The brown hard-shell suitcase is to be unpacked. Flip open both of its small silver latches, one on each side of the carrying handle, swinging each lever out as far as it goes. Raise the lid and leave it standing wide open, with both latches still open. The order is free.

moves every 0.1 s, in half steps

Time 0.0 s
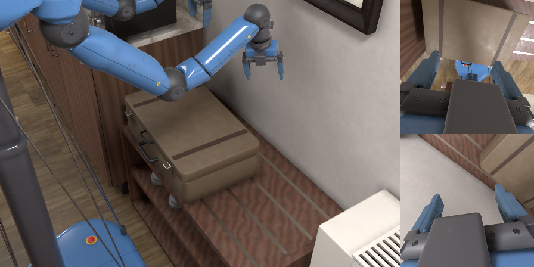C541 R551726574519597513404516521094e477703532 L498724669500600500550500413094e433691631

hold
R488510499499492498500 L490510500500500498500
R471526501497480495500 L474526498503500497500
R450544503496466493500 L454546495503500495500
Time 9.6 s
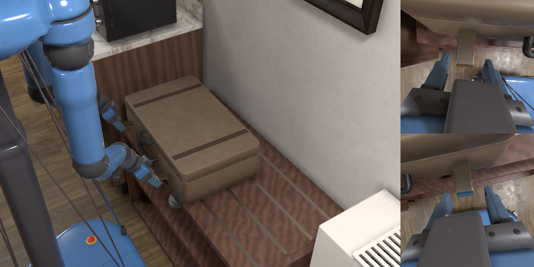C541 R455841575547584527549500413060e421745494 L411843659538590520537505407060e365745586

R492422473 L512460474503546523500
R494430474 L520464468506550518500
R497440477 L526468459509552512500
R499454479 L530472451513552505500
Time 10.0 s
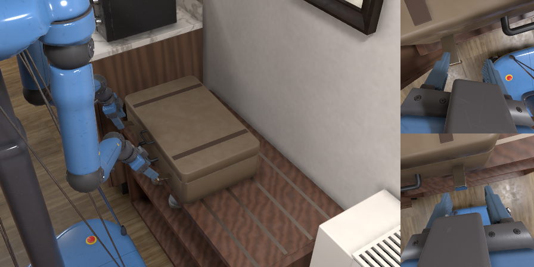C541 R453825569547584527549500413060e420743481 L415834652530595513499513401060e361744582

R500468484 L535474447517552498500
R500482492 L538476443520550492500
L540480442524548487500
L540486442526546484500
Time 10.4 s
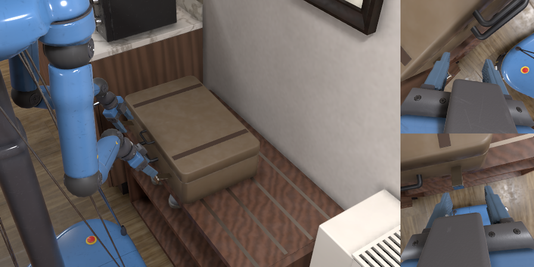C541 R453821567547584527549500413060e420742477 L423829640539591514464529411060e353742576

L540490444529544482500
L539492445531542483500
L537494449532540485500
L532496458529538488500
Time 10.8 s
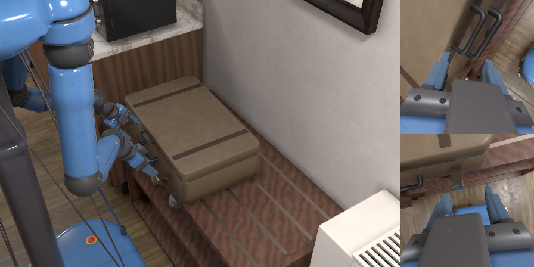C541 R453821567548584527549500413060e420742477 L432827628555582519443553437060e343740576

L526498467527534492500
L520500476521528497500
L512502484516522500500
L508500494508512500500
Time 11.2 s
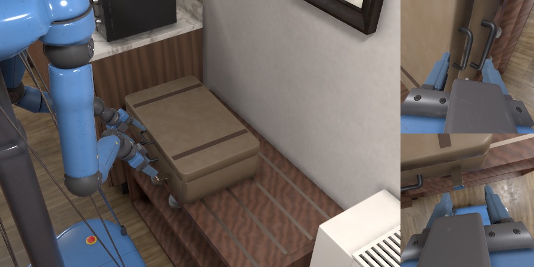C541 R453821567548584527549500413060e420742477 L436827622561576519433563461060e340740579

hold
hold
hold
L506508501500500500462
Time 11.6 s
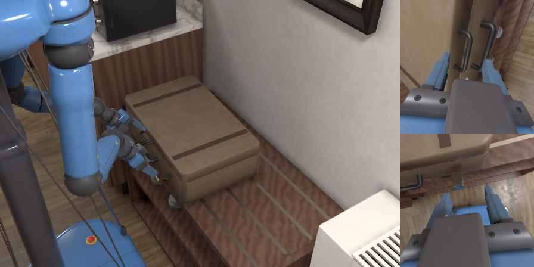C541 R453821567548584527549500413060e420742477 L436827622562576519433564462060e340740579

L513516505
L517520506
L515520506
L515518506
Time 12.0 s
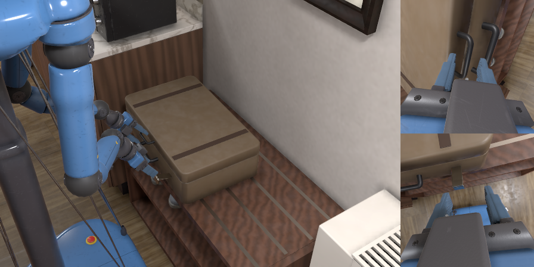C541 R453821567548584527549500413060e420742477 L440832623562576519433564462033e344741582

L514516503
L512514503
L508510502
L505506503
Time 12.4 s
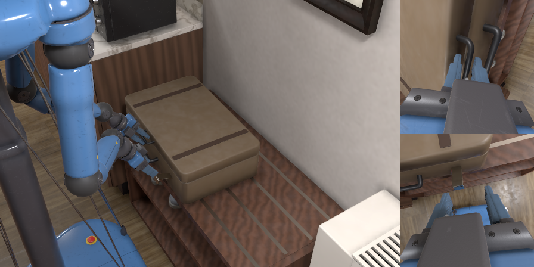C541 R453821567548584527549500413060e420742477 L442834624562576519433564462022e348742584

L503506503
hold
hold
hold
L500500498500500500485
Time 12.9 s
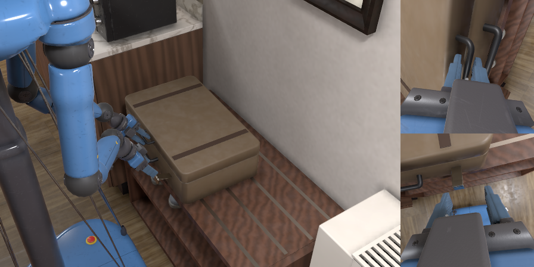C541 R453821567548584527549500413060e420742477 L443835624562576519433564462022e349743584

hold
L500500500
hold
hold
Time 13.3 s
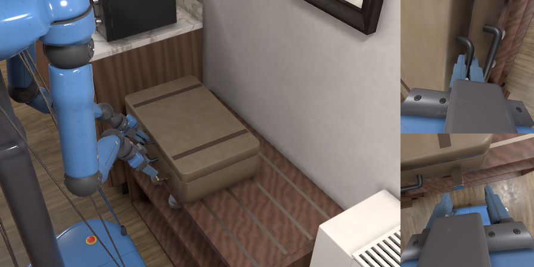C541 R453821567548584527549500413060e420742477 L443835624562576519433564462010e349743584

hold
L500492500
L500480500
L501460502
L505442503
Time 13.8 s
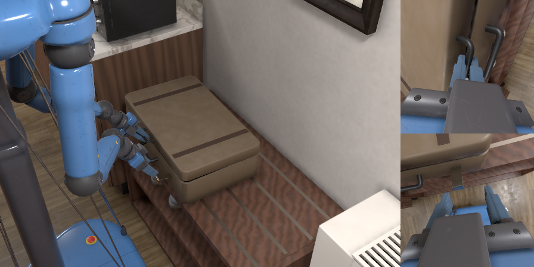C541 R453821567548584527549500413060e420742477 L443831624561577519433563461010e347742584

L509426504502502499500
L515412508
L522402511
L529396515
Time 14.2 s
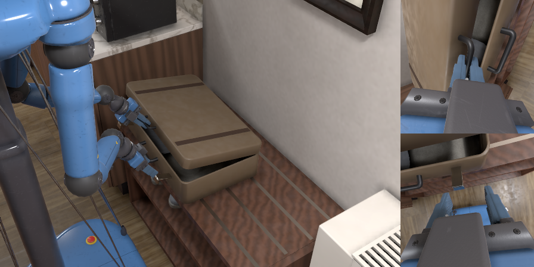C541 R453821567548584527549500413060e420742477 L446813626561577519433563461010e342741581

L535396518
L540400522
L546402523
L553404527
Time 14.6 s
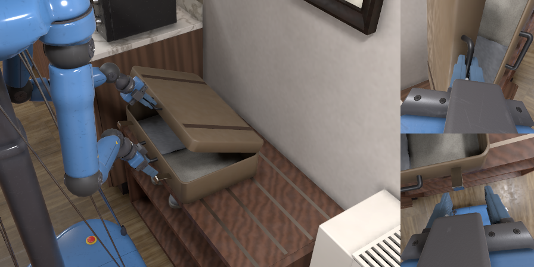C541 R453821567548584527549500413060e420742477 L454792630561577519433563462010e346742583

L559408530501502496500
L562410533
L568416536503500497500
L571418539503500497500
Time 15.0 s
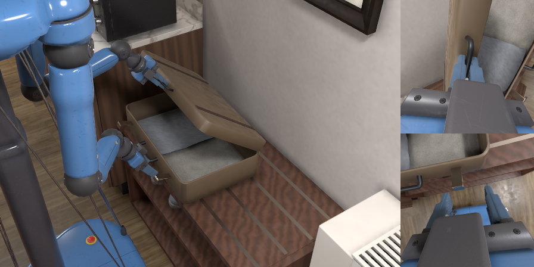C541 R453821567548584527549500413060e420742477 L466773637562576520433564462010e360745590

L575424540
L578430543501500496500
L582436544
L584442546501500496500
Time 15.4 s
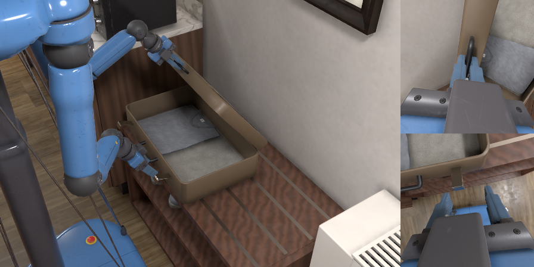C541 R453821567548584527549500413060e420742477 L482758646563575520434565463010e380744600

L585448549
L587454549
L589460549501498496500
L589464549
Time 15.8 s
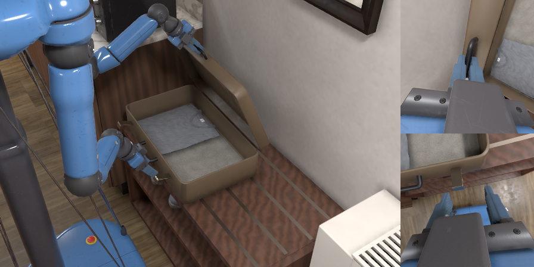C541 R453821567548584527549500413060e420742477 L502748657564575520434566464010e400737611

L591470552503498497500
L593476552503498495500
L591484552
L591490552501498494500
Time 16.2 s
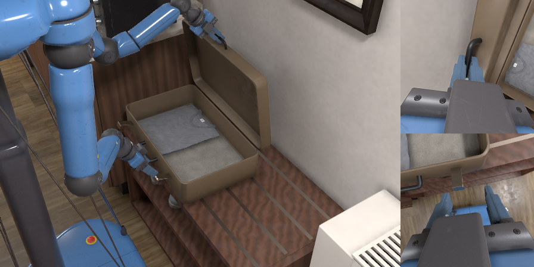C541 R453821567548584527549500413060e420742477 L522744668565574520435567465010e417726620

L589496551501498494500
L583502548503498495500
L572504541503496495500
L558506534
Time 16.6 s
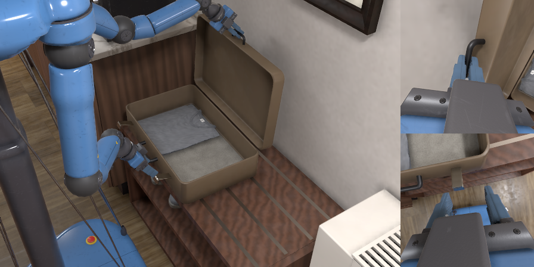C541 R453821567548584527549500413060e420742477 L541745679566572521436569466010e432709628

L545506527501496494500
L530504519
L516502512
hold
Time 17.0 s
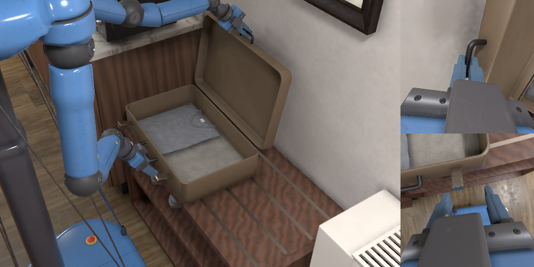C541 R453821567548584527549500413060e420742477 L548746683567571522437570466010e438697632

L503498503500498498500
hold
hold
L503500503500498498514
hold
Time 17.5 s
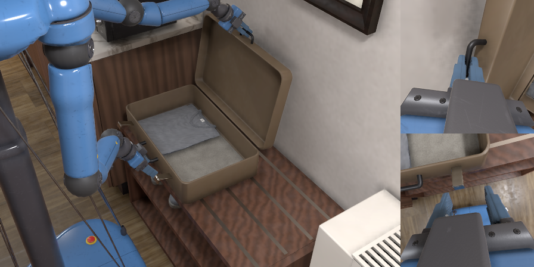C541 R453821567548584527549500413060e420742477 L548746683567571522437570466010e439696632

hold
hold
hold
hold
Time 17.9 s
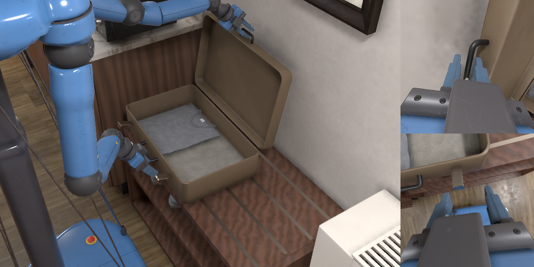C541 R453821567548584527549500413060e420742477 L549746683568570522438570466024e439696632

L491494496
L479480491
L462470485
L447464480
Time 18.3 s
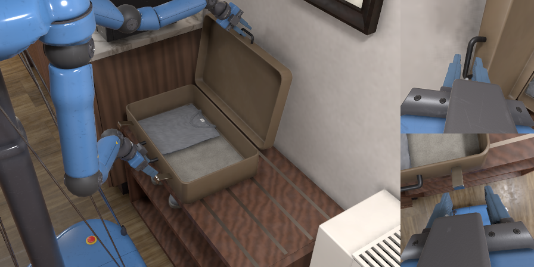C541 R453821567548584527549500413060e420742477 L544742682567570523438571466024e434705630

L438466475
L431474470
L433484468
L459492480
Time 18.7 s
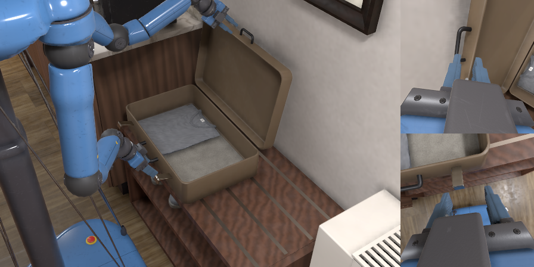C541 R453821567548584527549500413060e420742477 L530736675568570523438571466024e423719625

hold
hold
hold
hold
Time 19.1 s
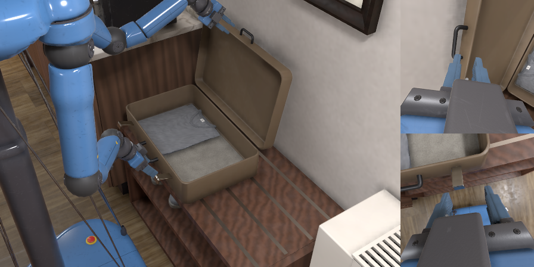C541 R453821567548584527549500413060e420742477 L528736675567570522438571466024e422720624

hold
hold
hold
hold
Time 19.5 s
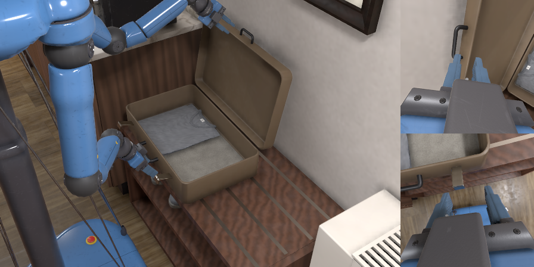C541 R453821567548584527549500413060e420742477 L528736675568570522438571466024e422720624

hold
hold
hold
hold
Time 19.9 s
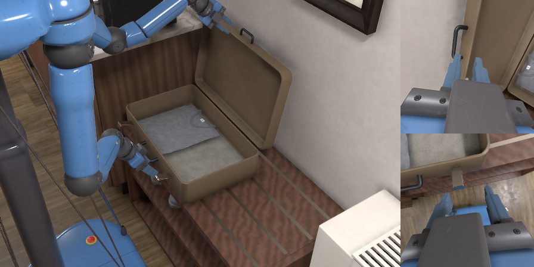C541 R453821567548584527549500413060e420742477 L528736675567570522438571466024e422720624

hold
hold
hold
hold
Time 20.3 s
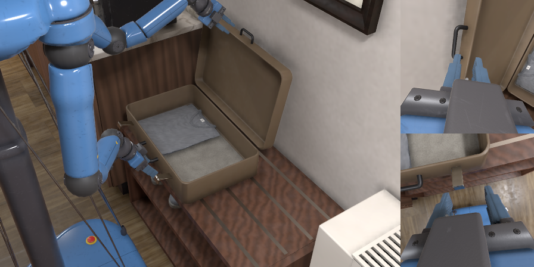C541 R453821567548584527549500413060e420742477 L528736675567570522438571466024e422720624

done
